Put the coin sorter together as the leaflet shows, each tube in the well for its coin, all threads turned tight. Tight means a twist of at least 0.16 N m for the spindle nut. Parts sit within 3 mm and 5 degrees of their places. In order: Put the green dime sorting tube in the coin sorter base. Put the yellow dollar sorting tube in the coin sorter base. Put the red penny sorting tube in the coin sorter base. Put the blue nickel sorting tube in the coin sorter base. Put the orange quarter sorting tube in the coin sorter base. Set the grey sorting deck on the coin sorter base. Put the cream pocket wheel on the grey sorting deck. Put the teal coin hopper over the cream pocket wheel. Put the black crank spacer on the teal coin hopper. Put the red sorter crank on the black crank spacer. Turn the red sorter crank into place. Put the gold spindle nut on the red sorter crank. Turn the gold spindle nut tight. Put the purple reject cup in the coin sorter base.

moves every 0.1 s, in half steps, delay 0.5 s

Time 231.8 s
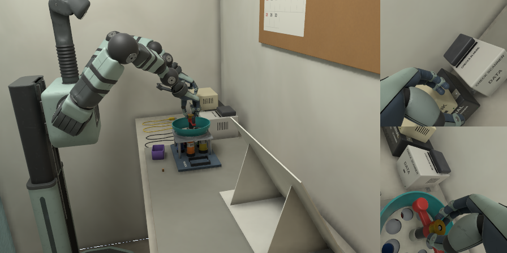C521 R495613574499600500582501558019t513523604i520554604m505555604r492534554e449534502 L493610646500600500402500483045t512490605i520432605m506432605r491466555e407543665

R498500498500590498500
R498500498500584500500t509515496i499495499m499491497r500501498
R499500496500554500500t511514497
Ri499497499m499489496
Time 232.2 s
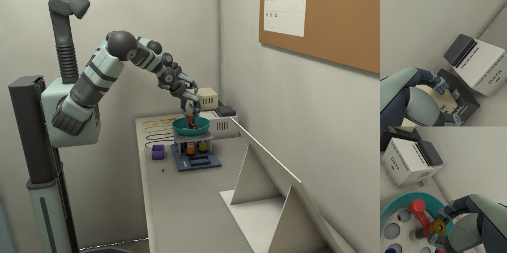C521 R495613574499600500596501527018t509523604i520553604m505556604r492534551e446532515 L493610646500600500402500483045t512490605i520432605m506432605r491466555e407543665

Rt504513496i499496499m499487495r500501499
Rt500510497i499497499m500490497
R495500491500494500500t499507498i499498500m500493498
R496500489500456500500t500502500i500499500m500497500
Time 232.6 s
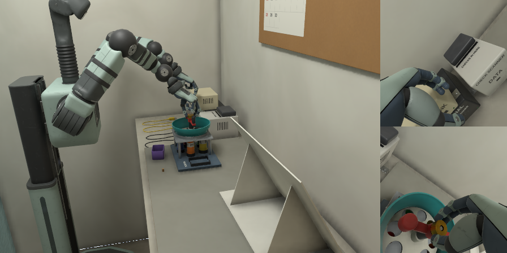C521 R496613575500600500594500467017t510525603i520551604m505558605r492534549e443534533 L493611646500600500402500483045t512490605i520432605m506432605r491466555e407543665

R498498489500412502500t501500500i500500499m499500500r500499501
R498500489500392502500t500499500i500501500m500501500e526492373
R497500491500396500500m500502500e529508377
R499500496502434498500t497500500i500500499m500502500
